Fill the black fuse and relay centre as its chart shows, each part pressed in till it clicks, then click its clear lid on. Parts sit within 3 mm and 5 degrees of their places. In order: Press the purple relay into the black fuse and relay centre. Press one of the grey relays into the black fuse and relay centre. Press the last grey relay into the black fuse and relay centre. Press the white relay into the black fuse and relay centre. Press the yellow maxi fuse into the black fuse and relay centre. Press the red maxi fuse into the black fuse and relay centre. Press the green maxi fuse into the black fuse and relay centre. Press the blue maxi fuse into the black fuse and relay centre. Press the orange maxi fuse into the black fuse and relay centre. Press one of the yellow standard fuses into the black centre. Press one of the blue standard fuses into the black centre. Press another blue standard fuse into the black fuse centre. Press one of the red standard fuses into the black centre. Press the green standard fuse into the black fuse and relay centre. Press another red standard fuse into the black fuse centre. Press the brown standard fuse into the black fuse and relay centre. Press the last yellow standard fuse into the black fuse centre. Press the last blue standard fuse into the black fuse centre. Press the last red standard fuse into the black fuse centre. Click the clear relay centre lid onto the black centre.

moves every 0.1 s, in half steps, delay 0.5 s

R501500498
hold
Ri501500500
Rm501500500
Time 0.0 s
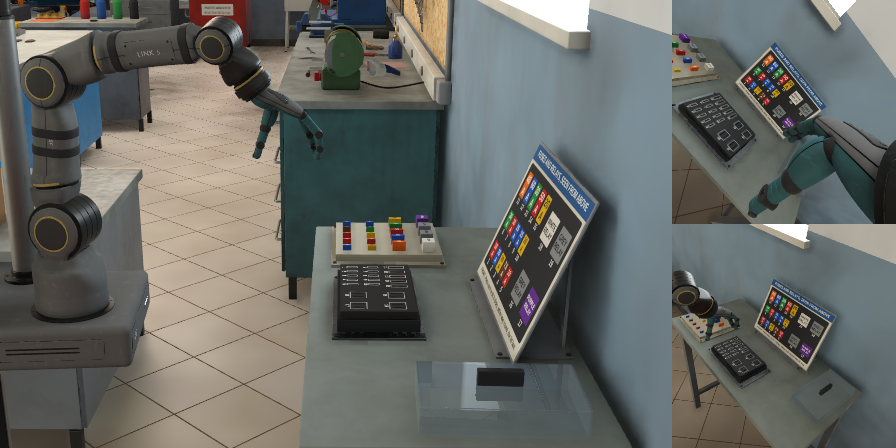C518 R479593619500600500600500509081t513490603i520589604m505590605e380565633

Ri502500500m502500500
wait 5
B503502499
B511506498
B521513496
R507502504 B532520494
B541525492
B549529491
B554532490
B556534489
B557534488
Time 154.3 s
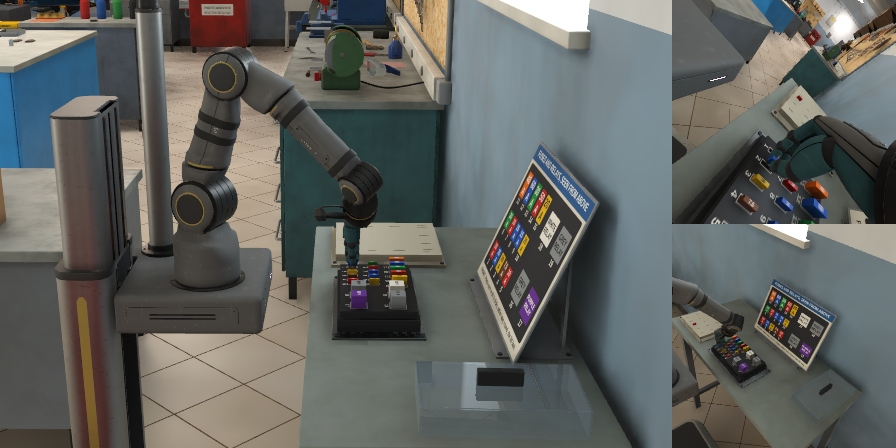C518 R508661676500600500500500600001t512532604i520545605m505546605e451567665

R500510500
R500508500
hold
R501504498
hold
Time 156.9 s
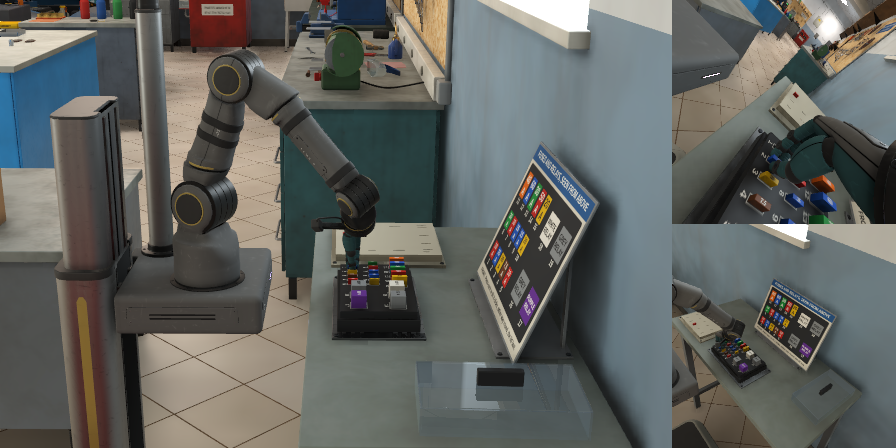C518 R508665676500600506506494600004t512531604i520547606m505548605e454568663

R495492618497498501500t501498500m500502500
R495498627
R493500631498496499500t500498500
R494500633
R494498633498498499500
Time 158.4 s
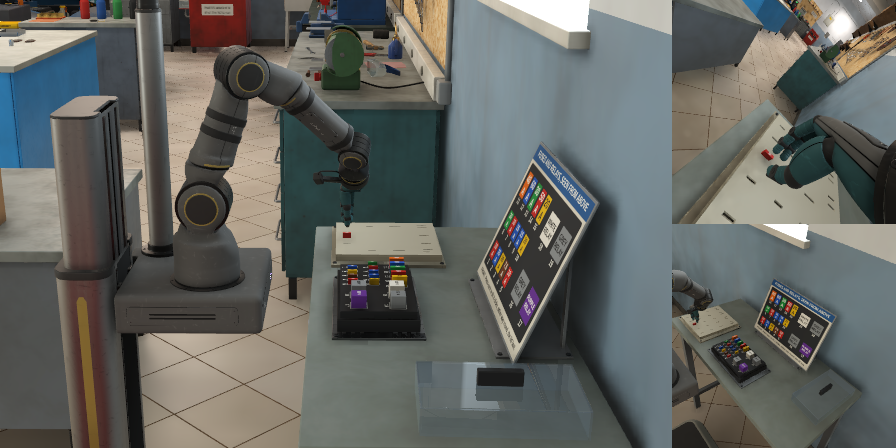C518 R505661738499600501501499600016t513525604i520553606m505553605e455568675

hold
hold
R501502498t500505500i500493499m500495500
R501504498
Rt500505500m500495500
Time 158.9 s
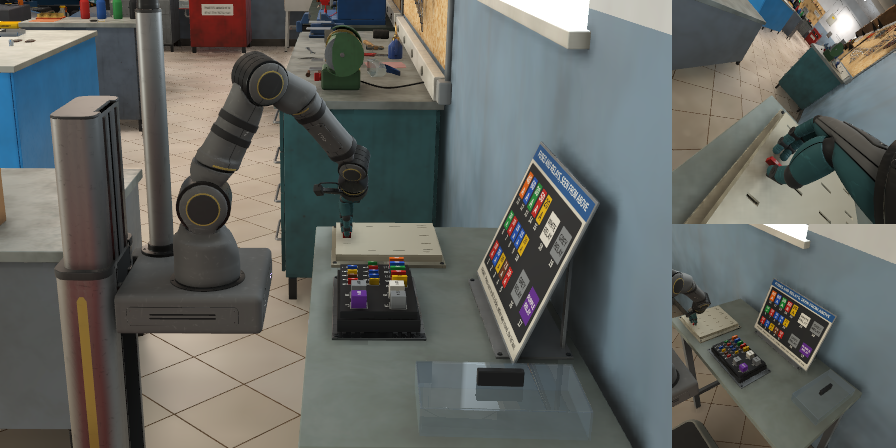C518 R505669743500600500500500600016t513525604i520553606m505553605e463571677

Rt500505500i500495500m500494500
Rt500504500i500496500m500495500
R501496498t500501500i500495500m500494500
R501482498t500504499i499499499m500499499
R501466494t501509496i499497498m499497497
R503444477t501515495i498496498m499496497
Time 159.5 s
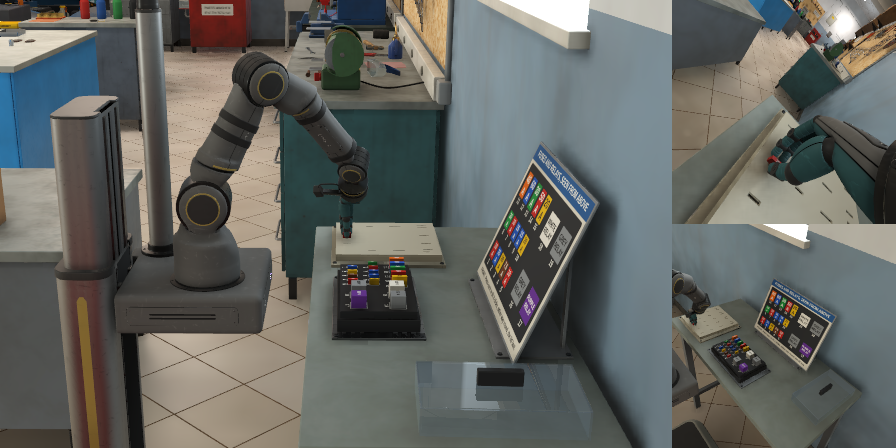C518 R505669743500600500500500600006t513529604i520547605m505549605e464571677

R503434454t501513495i499495498
R505442422i498494498
R505460395m500494497
R508480377i498493497
R507492369
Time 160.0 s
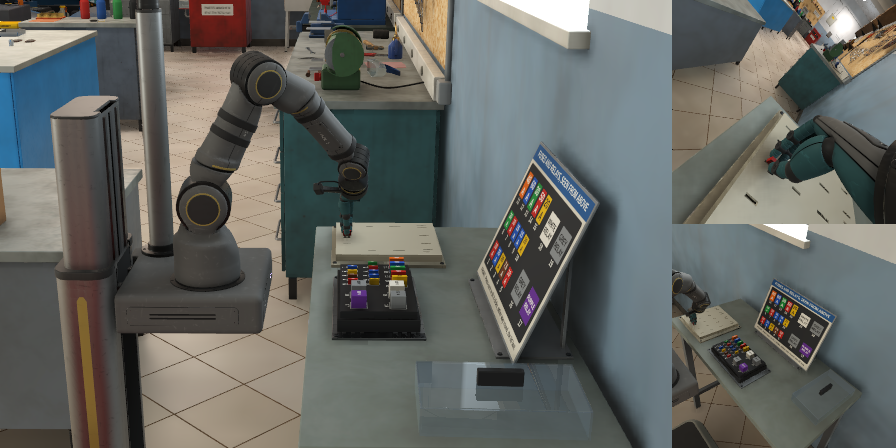C518 R505666742500600500500500600002t513531604i520545605m505546605e460570677

R508498368
R508500368
R508502368
R507504369
R506510380497498501500
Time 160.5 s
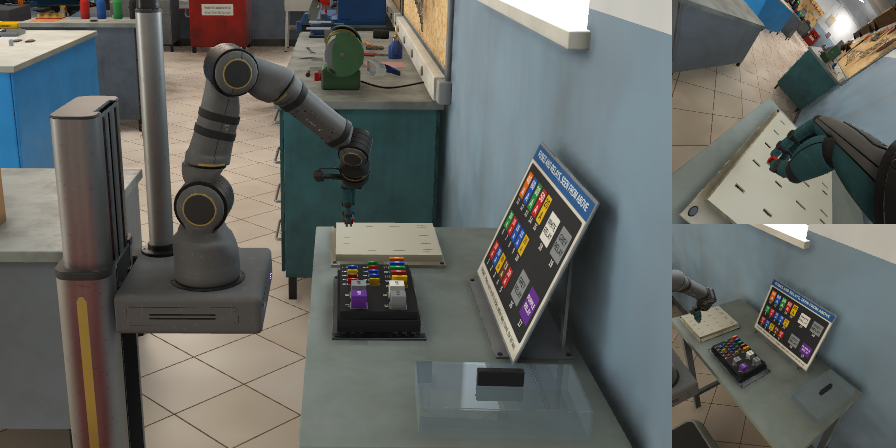C518 R506656726500600501500499600001t513532604i520545605m505546605e449566674

R505516395
R504526428
R504530457
R503524481
hold
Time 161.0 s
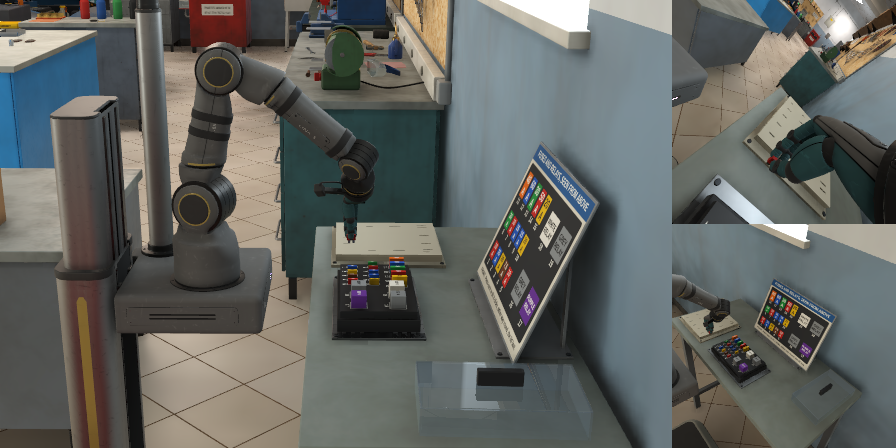C518 R507656697500600501500499600001t512532604i520545605m506546605e446565670

hold
hold
R501502498509506500500
R500504496515512501500
R500508496514512503500
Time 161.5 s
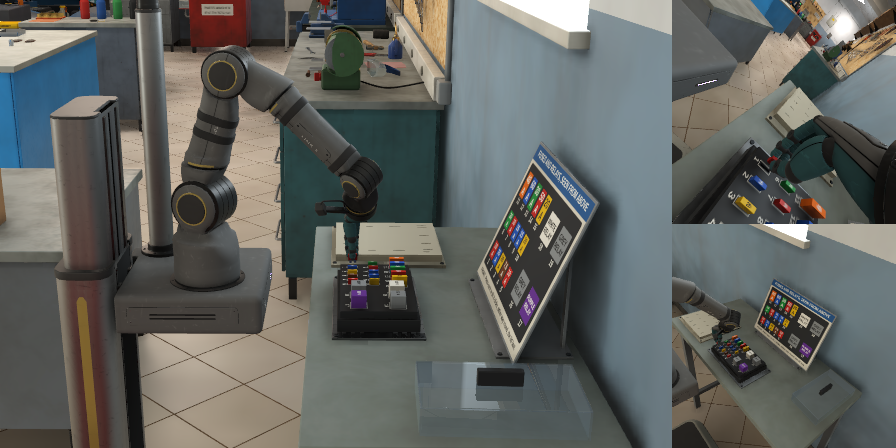C518 R508661682500600500499500600001t512532604i520545605m506546605e451566667

R499510497508506502500
R500510500
R500508500
R501506498
hold
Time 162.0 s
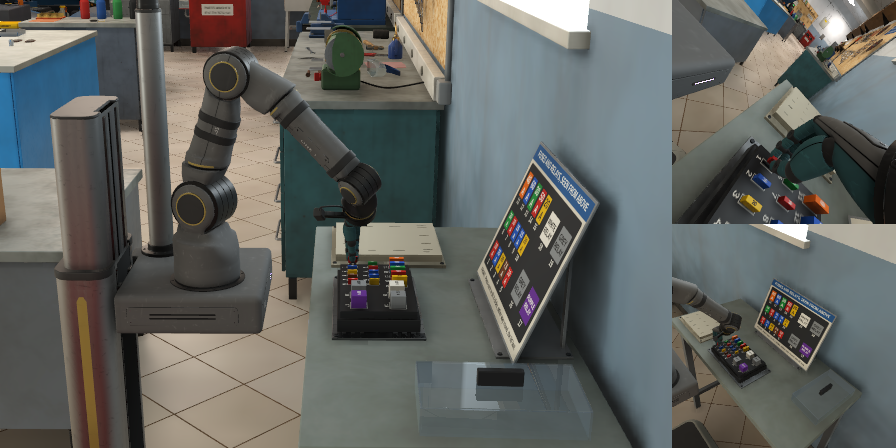C518 R508662682500600505503495600001t512532604i520545605m506546605e451567666

hold
R503506499t502513495m499493497
R503508499t503518493i498491496m499491496
R501510498m499491495
R501514498
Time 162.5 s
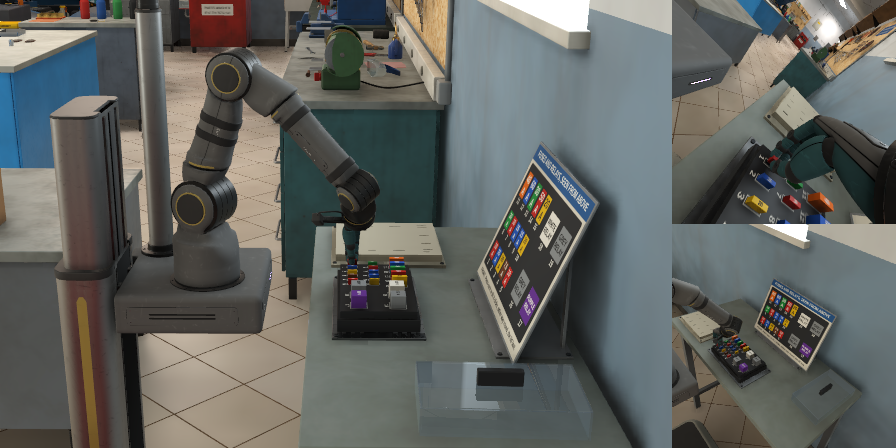C518 R508663682499600508505492600000t512532604i520545605m506546605e453567665

R500518500
R503520499i498491496
R503518499t502518492m499492496
hold
hold
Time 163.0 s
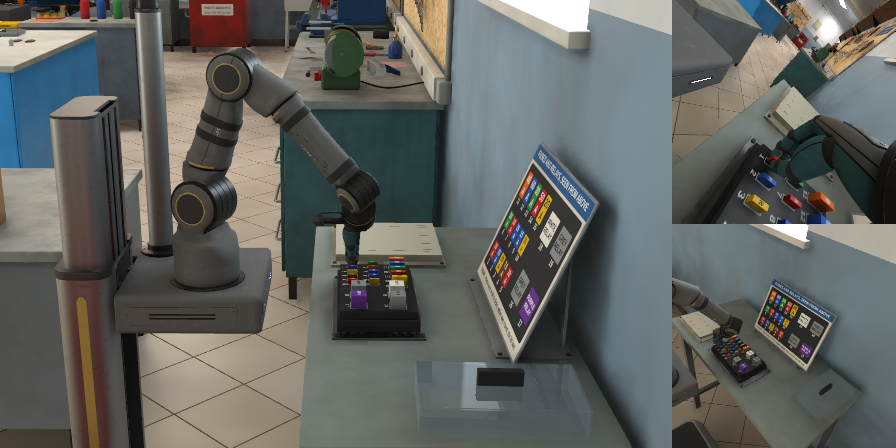C518 R508664682499600508505492600000t513533604i520544605m505545605e453567665

R502508501t502514495i499493497m500493497
R502502501t501505499i500497499m500497499
Rt500499500i500501500m500501500
R501500498t500499500
R501494498t500498500i500502500m500502500
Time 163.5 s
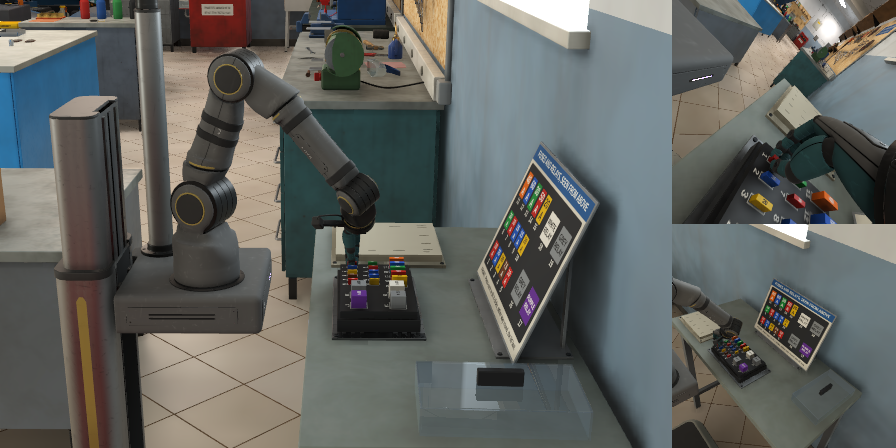C518 R508665681499600508505492600000t513533604i520545605m505546605e454568665

R501486498500504500500t500498500i500502500m500502500
R501470498501520503500t500497500i500503500m500503500
R504456493500540504500t500498500
R513450473501554507500i500503500m500502500
R522452451500560509500t500498500i500504500m500503500
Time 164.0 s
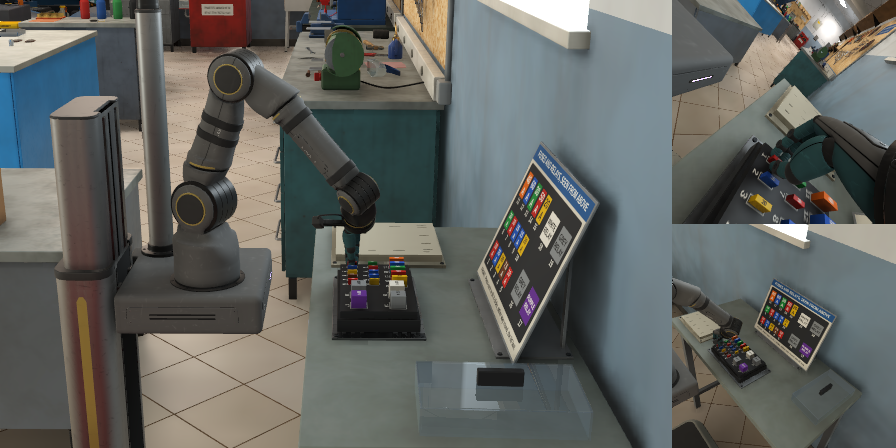C518 R508665682499600507505493600003t513531604i520546605m505547605e454568665

R535464426502560510500t500495500i500506500m500506500
R542476411503558508500t500495500
R545490402504558506500i500504500
R546496398504560506500
R546500398504560506500
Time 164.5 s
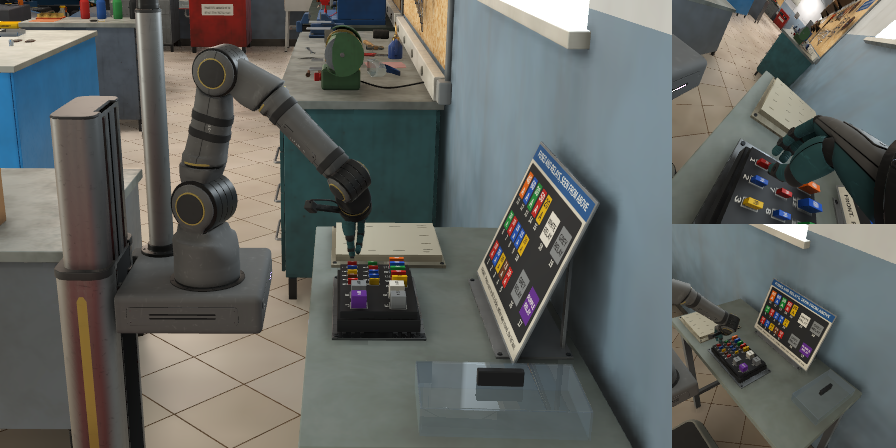C518 R509657679498600508529493596010t512528604i520550605m505550605e447566667

R545500400505560507500
R545500400505560507500
R544500399506560505500
R544500399504560504500
R544502399505560503500
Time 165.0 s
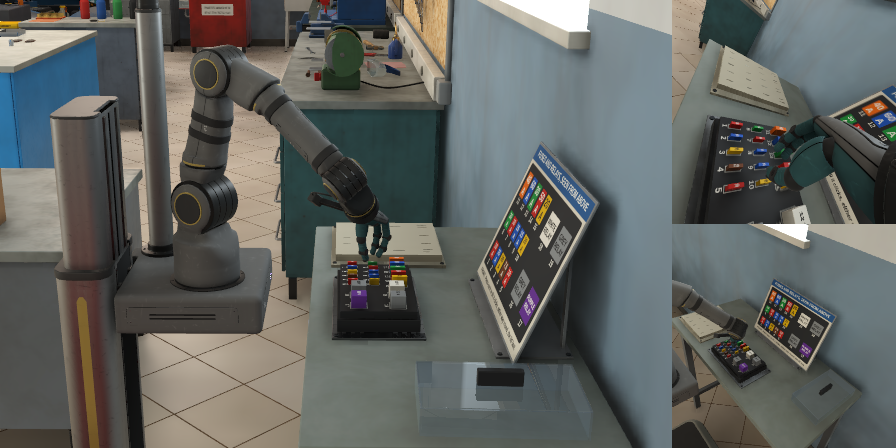C518 R518653659496599512568494573020t512523604i520556605m505556605e446566665

R545502400505560503500
R545500400505560503500
R544500399506558501500
R544500399506558501500
R545500402507560499500
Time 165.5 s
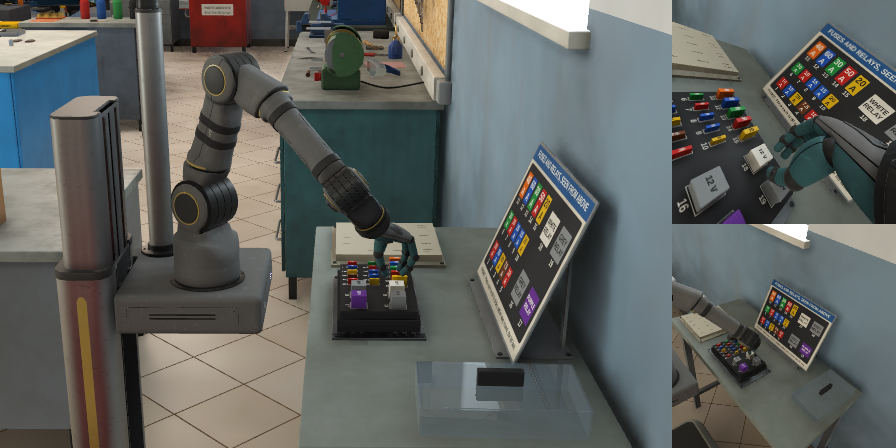C518 R528653635499598518595496531021t512523604i520556605m505556605e453568658

R545500402507560499500
R545500402507560499500
R545500402507560499500
R545500402506560496500
R544500403506560496500
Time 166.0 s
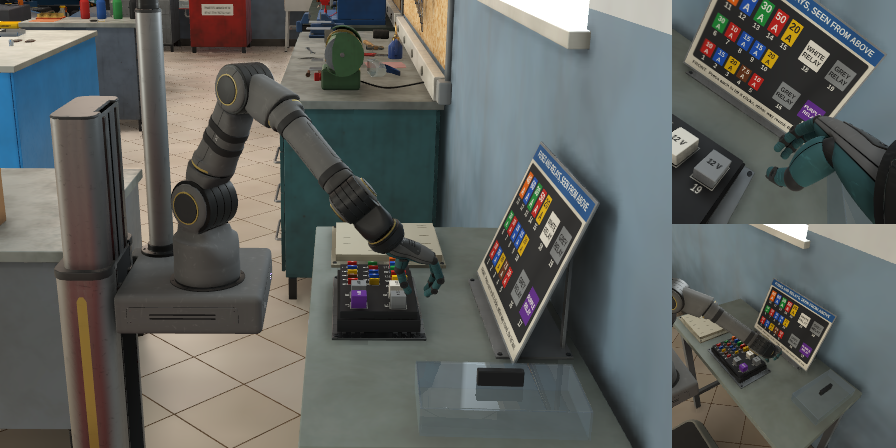C518 R537653615505597523599497490021t512523604i520556605m505556605e459571653

R545500402504560496500
R545500404504560496500
R545500404505560494500
R544500403505560494500
R544500403504560493500
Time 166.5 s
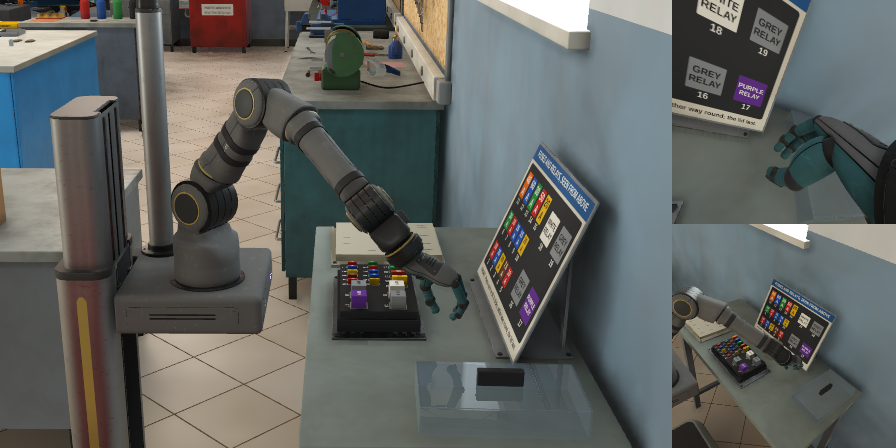C518 R547653593517596524585498447021t512523604i520556605m505556605e467577648

R544502408504560493500
R539504421502560492500
R533508438502560492500
R521516466500560491500
R511524487500556491500
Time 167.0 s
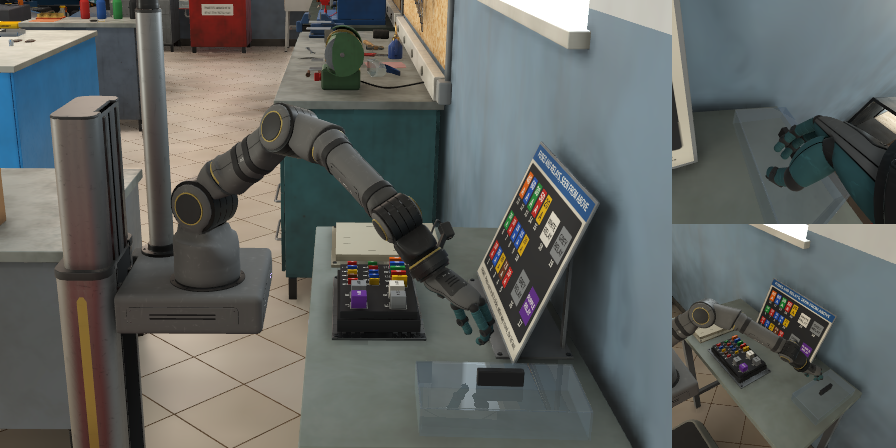C518 R557653568531594517549500413021t512523604i520556605m505556605e482592643

R504518500498540495500
R502510501499520497500
hold
hold
hold
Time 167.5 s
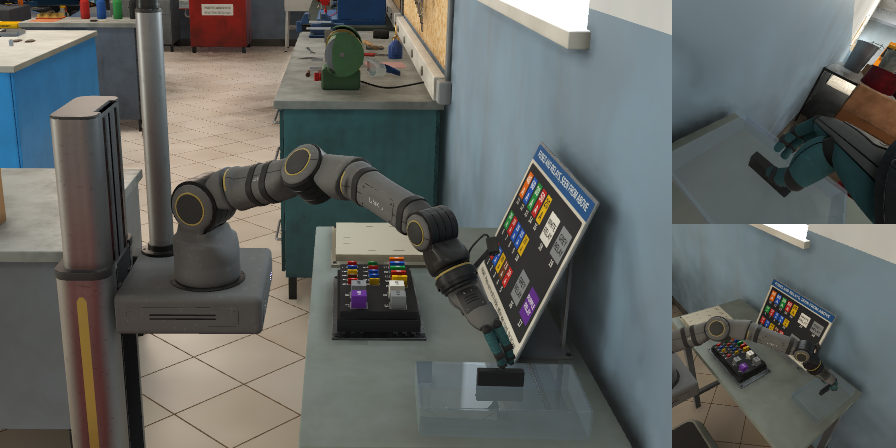C518 R563655556540591504510500400021t512523604i520556605m505556605e489608640

hold
hold
R499498502
R498498504
hold
R499500502
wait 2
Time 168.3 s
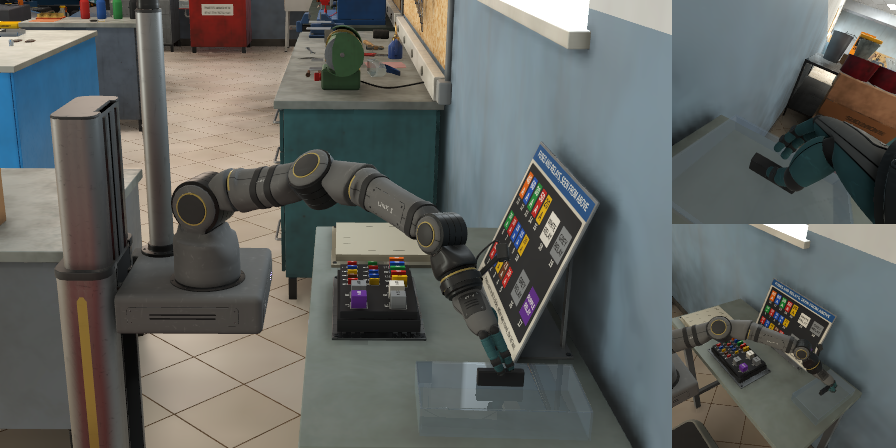C518 R563657556542591499497500400021t512523604i520556605m505556605e492611643

R499512502
R501526503
R501536503
R499534502
R499522502
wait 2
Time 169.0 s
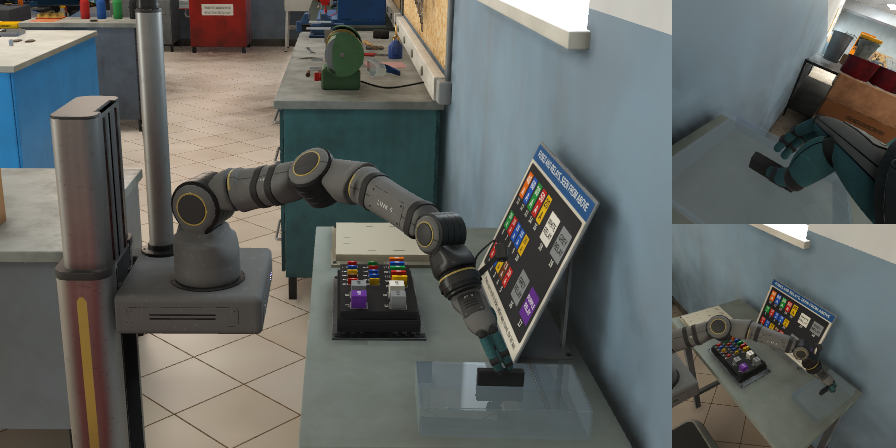C518 R563657556542591499497500400021t512523604i520556605m505556605e492610644

Rt500502500i500498500m500498500
Rt500504500i500496500m500496500
hold
Rt500503500i500496500m500495500
Rt500503500i500496500m500495500
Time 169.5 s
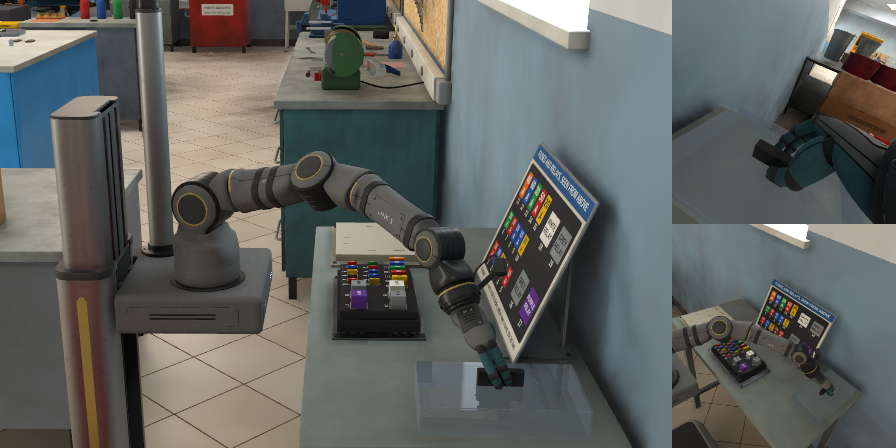C518 R563663557542591499497500400021t512523604i520556605m505556605e493612644

Ri500495500m500495500
Rt500499500i500499500m499500500
Rt501505499i499498499m499498499
Rt501511497i499496498m499496498
Rt502514495i499494497m500494497
hold
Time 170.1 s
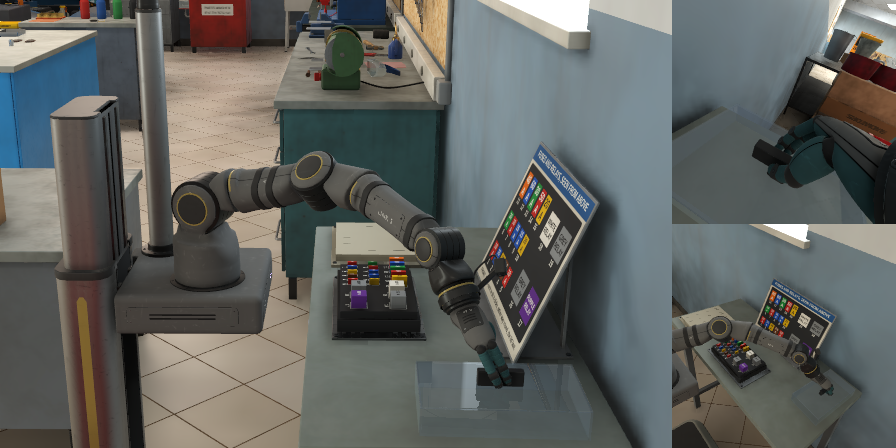C518 R563663556542591499497500400013t512527604i520552605m506552605e493612644

Rt501513496i499493498m500493498
Rt501508498i499495499m500495499
hold
Rt501510497
Rt500509497m499496498
R500498500t501512496i499494498m499495498
R500484500t500510497i499495498m499496498
R500466500t501509497
R496436503t501510497
R488416510500498500500t501511497i499494499m500494498e492462516
R469402527500488500500t502513495i499494498
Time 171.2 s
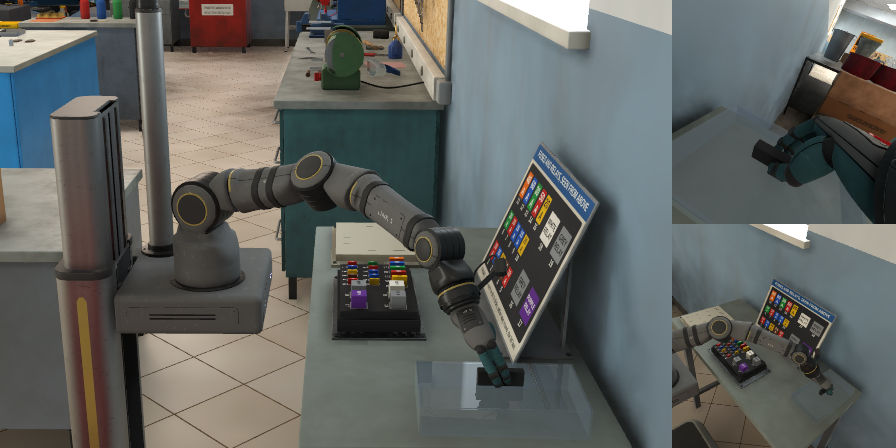C518 R563663557542591499497500400010t513528604i520551605m505551605e493612644

R448406546500476500500t502514495i499493498m500493497
R424432567500460500500i499492498
R412466583502446501500
R409490598502438501500
R414498605502434501500
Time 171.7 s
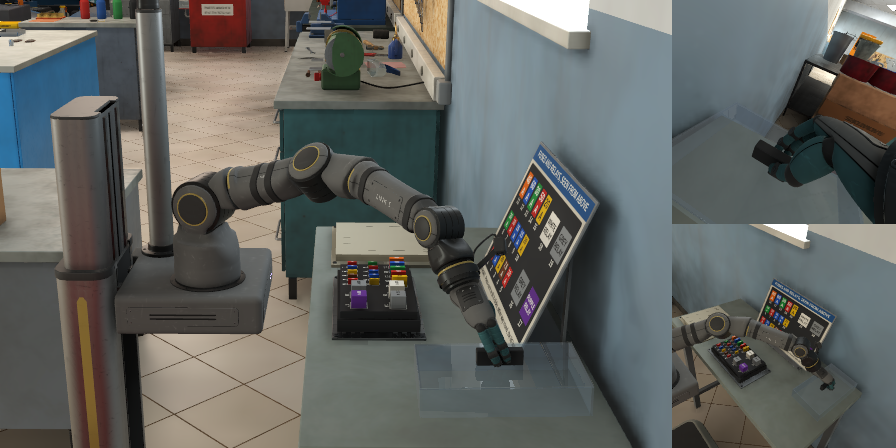C518 R562653557542591499498500400010t512528604i520551605m505551605e492608645

R424498612499432502500
R434496619499432502500
R445496624500432500500
R455498627502432501500
R463498629502432501500
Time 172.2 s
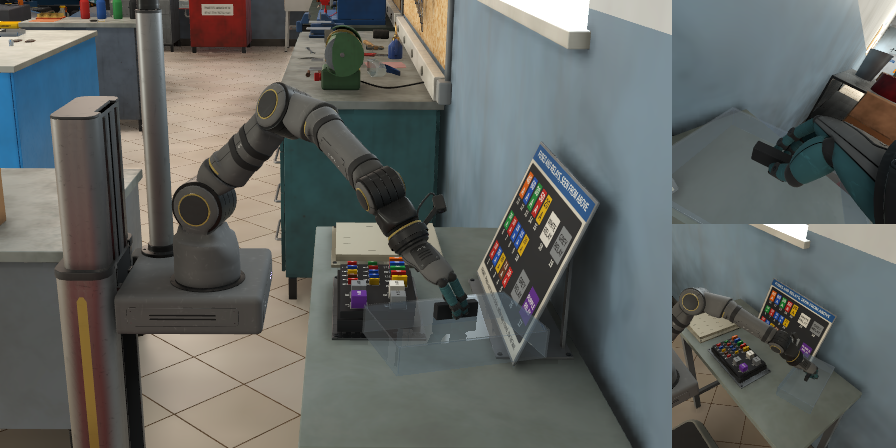C518 R545642574541590513531500405009t512529604i521550606m505551605e477582655

R471498631502432501500
R474498632502432501500
R473500634502434501500
R473500634502434501500
R473498634502434501500
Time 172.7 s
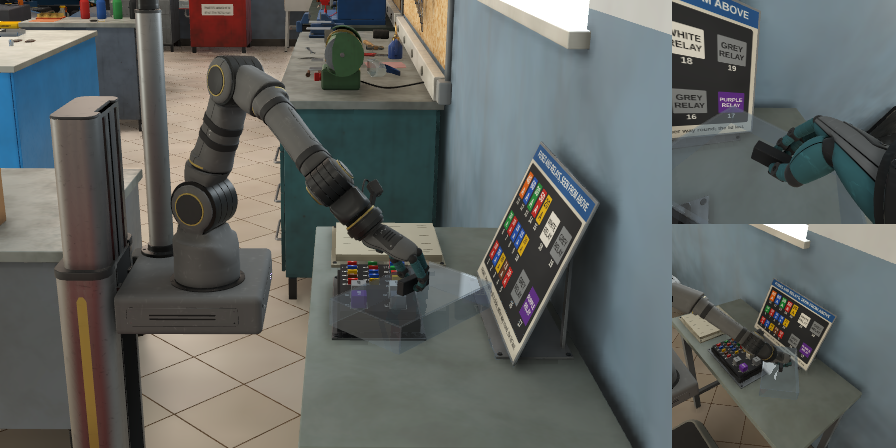C518 R531642604527591532577500436009t512529604i521550606m505551605e452568659

R476498633502444501500
R477502627502456501500
R478518607502474501500
R483534579
R491544545
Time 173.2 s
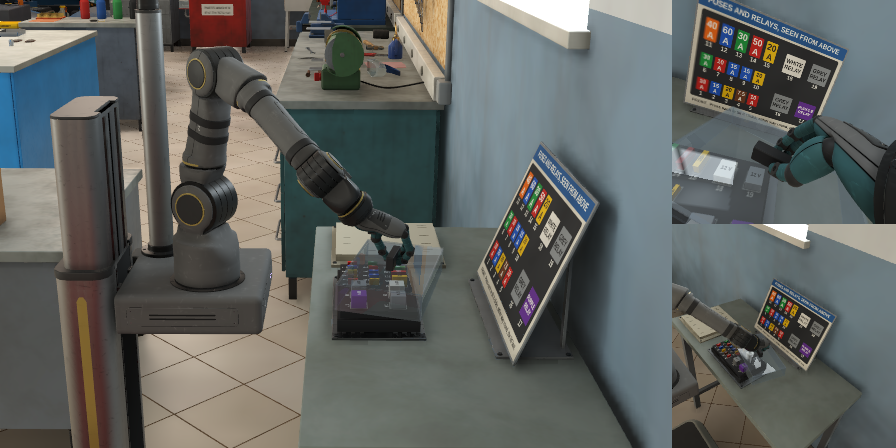C518 R525642631511591541597499475009t512529604i521550606m505551605e444566664

R497542519
R500528504
hold
hold
hold
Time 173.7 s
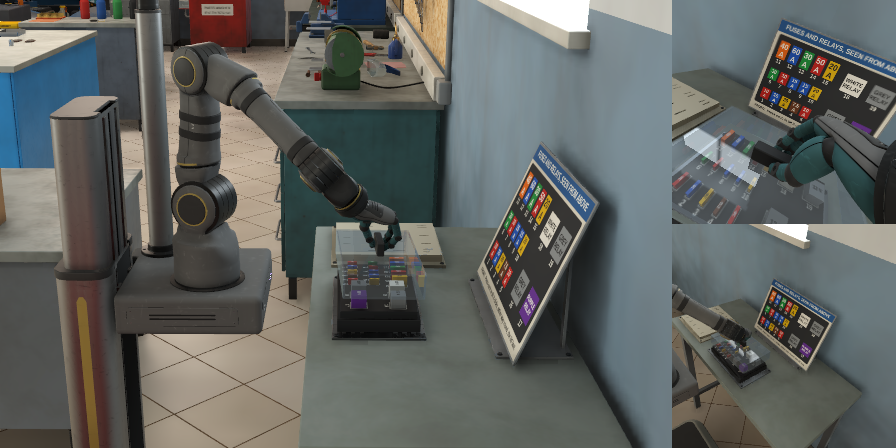C518 R520646655500591542600500500009t512529604i521550606m505551605e437565668

hold
hold
R503498499
R504498497
Ri498492497
